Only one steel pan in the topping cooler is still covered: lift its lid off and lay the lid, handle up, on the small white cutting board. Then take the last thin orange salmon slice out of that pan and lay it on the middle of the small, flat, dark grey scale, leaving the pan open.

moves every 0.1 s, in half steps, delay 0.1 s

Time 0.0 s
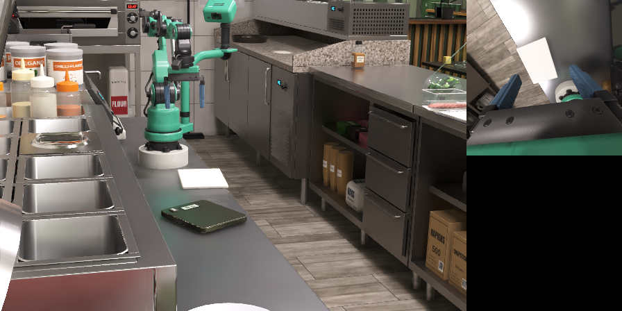C515 R467591706504600496400504501076

hold
R499500496498502501500
R498498492496504499500
R493498485489508497500
R487496475480512498500
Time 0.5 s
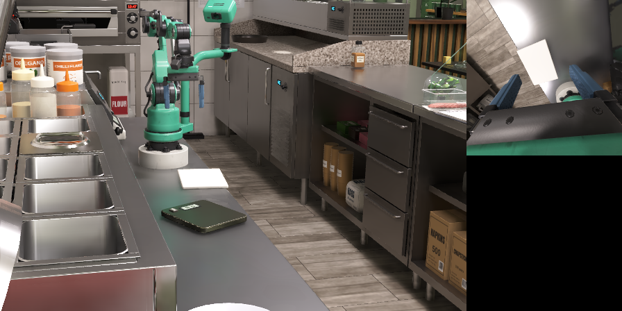C515 R466590704505600492400505503076

R482494464473516496500
R479492456471520495495
R475490449470524493500
R474488447472526490493
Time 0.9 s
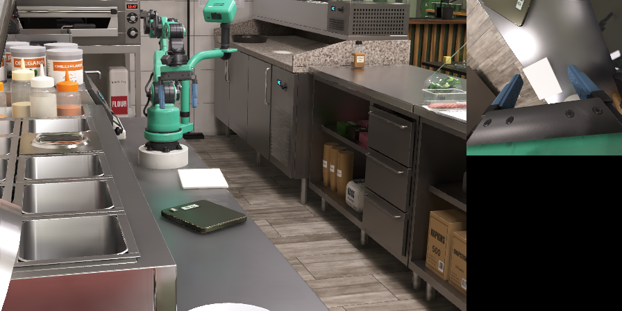C515 R462589695505596471402510516071

R471488442473530490500
R467488439475530489492
R466488435478532490500
R466486433482534489491
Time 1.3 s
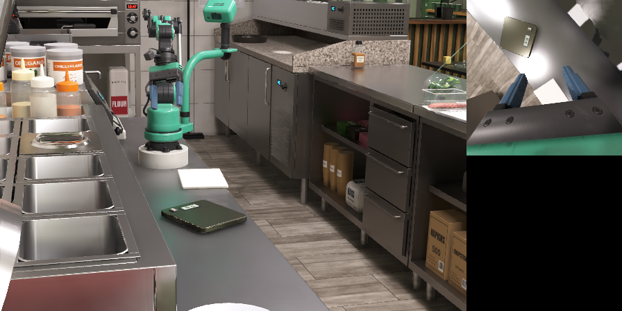C515 R455586683504589454409522534056

R462486430485536486500
R460486429487534485492
R459486427489536487500
R460486429491536486491
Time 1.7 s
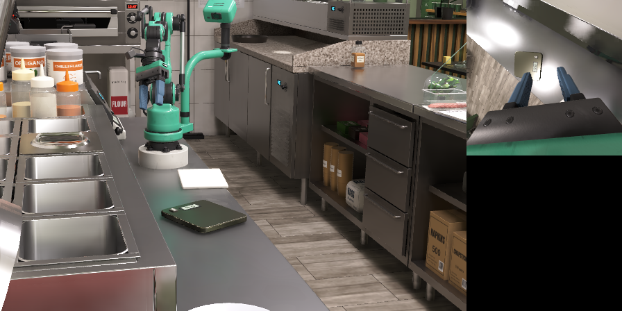C515 R447583668499584445423535554039

R460486429493536485500
R459486425493536484492
R459486425491536486500
R461486426489536487493
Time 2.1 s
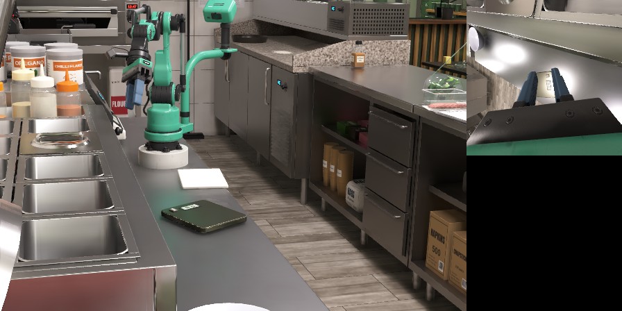C515 R438580652494581441444546569022

R461486426487536487500
R462488428486536488500
R462488428480534492500
R465488431477532495500
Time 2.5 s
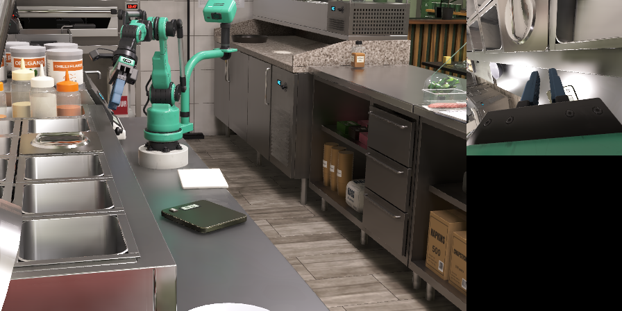C515 R430578637485575436467557575015

R468490433473530496500
R470492434470528499500
R473498437470524504500
R474502439468522504500
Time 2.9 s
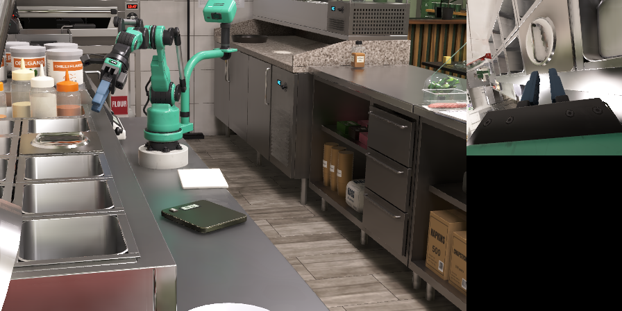C515 R423576623471561427482572567015

R475512443472516505500
R476522447480510504500
R482526458489506504500
R487522475496502501500
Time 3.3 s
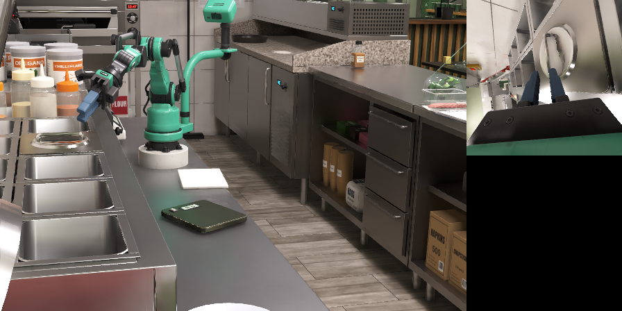C515 R418580612462549421485581557015

R494514487
hold
R500502500
hold
hold
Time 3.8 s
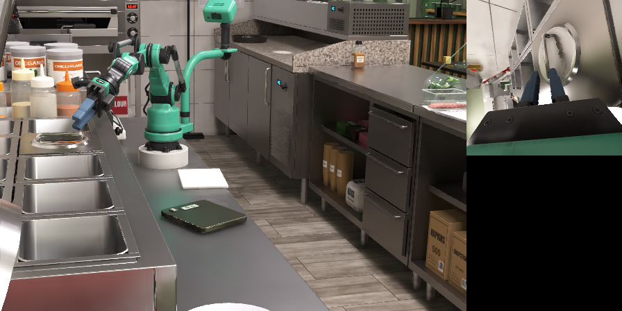C515 R418582611463549421485581557015

R497504497
R491510492
R489514487
R487516481
R490512482
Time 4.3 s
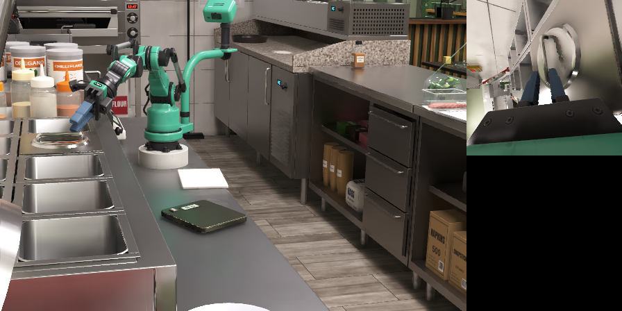C515 R416584608463549421485581557015

R494508487500500500485
R496506495
hold
hold
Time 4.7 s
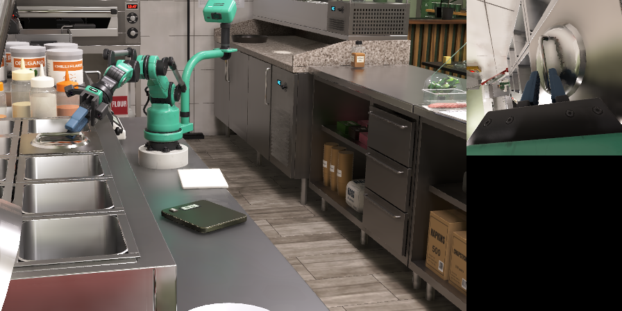C515 R414586606463549421485581557007

hold
hold
R501492504
R506482511
R512476523
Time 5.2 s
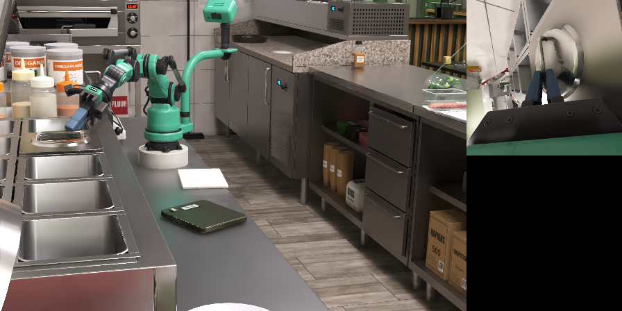C515 R415584607463549421485581557007

R518476534
R517482532
R511490522
R506496511
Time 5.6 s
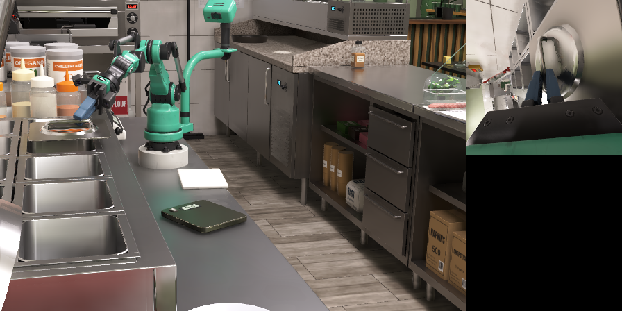C515 R418581613463549421485581557007

hold
R500500500
hold
R500500500
R504498507
R512496517500502500500
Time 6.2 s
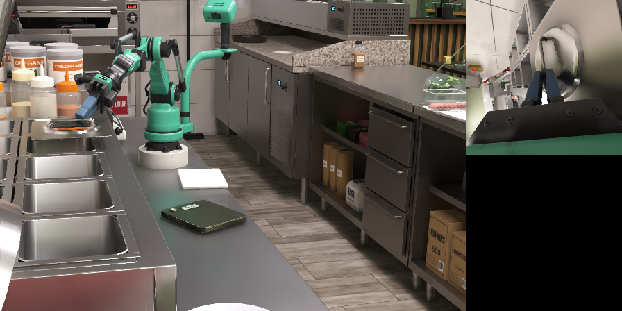C515 R419580614463549421485581557007

R525494532500504500500
R537492549500504500500
R550494568500506500500
R560496581500508500500
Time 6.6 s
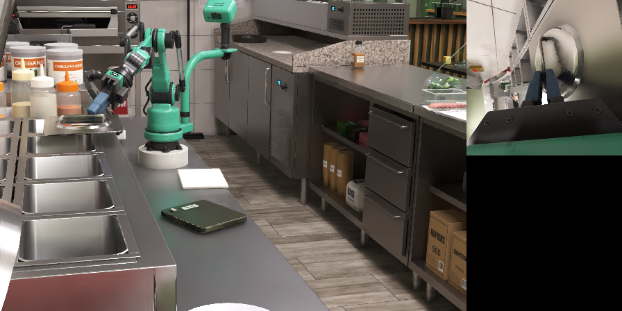C515 R425579622461549422487581557007

R564496586500508500500
R565498590500508500500
R568500593500508500500
R568500591500508500500
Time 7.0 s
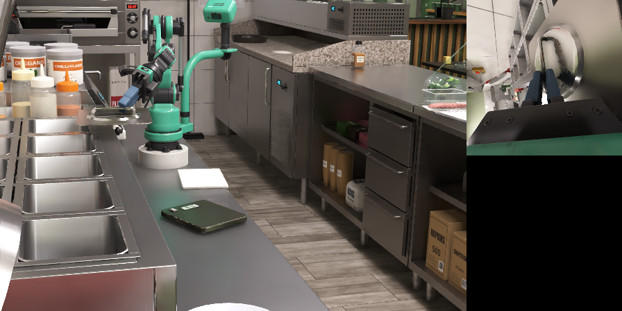C515 R440579643456548425491581558007

R566502592500508500500
R563506591500510500500
R563514591500510500500
R561524591500510500500
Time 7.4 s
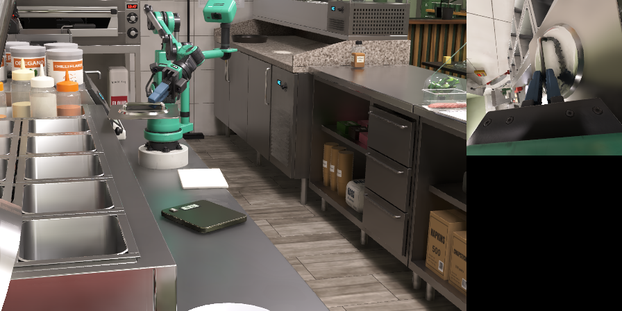C515 R454580663451548428494581558007

R555536589502510499500
R553546590502510499500
R550552589502510499500
R548556589500512500500
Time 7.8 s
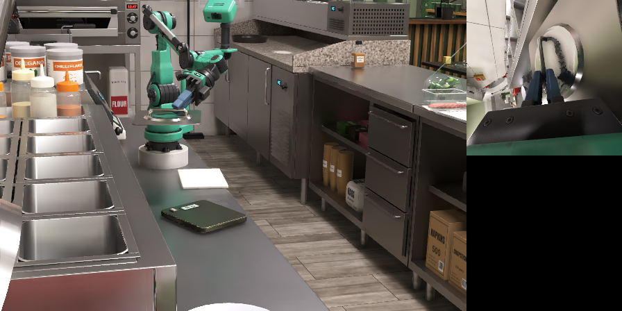C515 R465589682446548431499581558007

R547558586500512500500
R548560588502512499500
R548564588506510500500
R544564582514510498500
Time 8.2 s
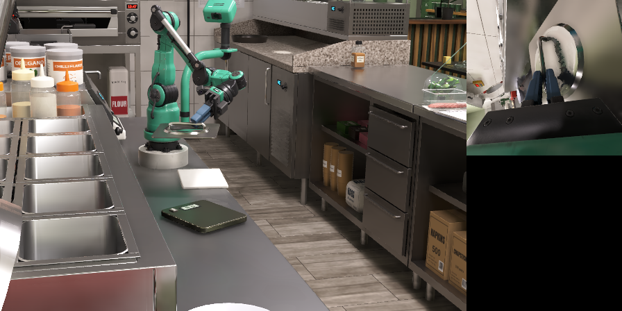C515 R475602700441549436503581559007

R538560572527508498500
R531554555535506497500
R521542539539502498500
R515532527539500498500
